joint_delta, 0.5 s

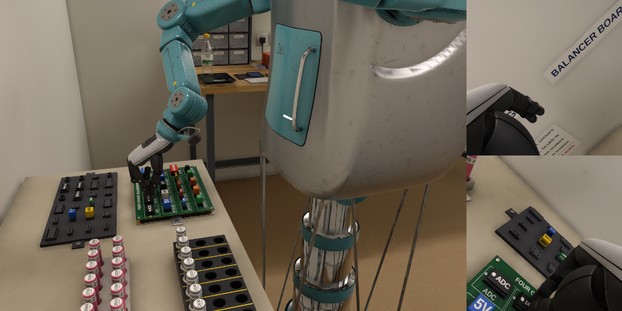R joints 74 40 -124 116 11 -66 111, 387 -173 46, 1 0 -100, 100 -1 1, 0, tips 14 41 125, 17 51 125, 7 44 69. L joints 99 -4 -56 73 48 -109 59, 516 -37 506, 0 0 -100, -100 0 0, 96, tips 15 12 123, 21 -106 124, 4 -106 125. Torso joints 445. Base. Camera 397 654 476, -23 -89 -39, -97 25 0

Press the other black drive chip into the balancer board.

R571538500442576606427509t501489500i498514500m499500506 B500500500
